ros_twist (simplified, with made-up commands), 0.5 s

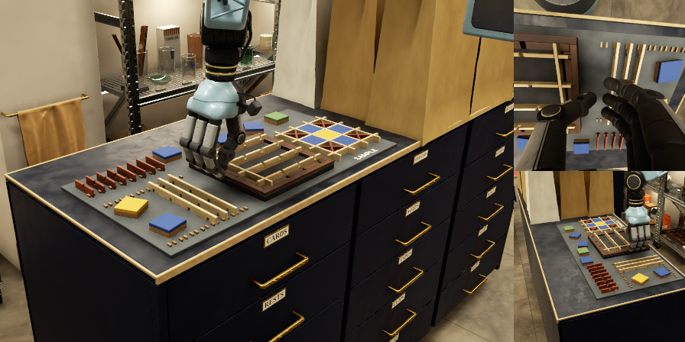R 641 213 81, 1 7 -100, 6 100 8, 9, tips 0 -17 175, 30 16 177, 0 15 177, -30 15 177. Base. Camera -117 997 574, 58 -70 -42, -76 -65 2

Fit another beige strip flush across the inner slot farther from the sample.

twist: {linear: {x: -0.004, y: 0.049, z: -0.042}, angular: {x: 0.07, y: -0.01, z: 0.00}}
gripper: {position: 0.004}
thumb: {thumb_x: 0.000, thumb_y: -0.002, thumb_z: 0.002}
index: {index_x: 0.000, index_y: -0.001, index_z: 0.002}
middle: {middle_x: 0.000, middle_y: -0.001, middle_z: 0.002}
ring: {ring_x: 0.000, ring_y: -0.001, ring_z: 0.002}
cmd_vel: {linear: {x: 0.000, y: 0.000}, angular: {z: 0.000}}
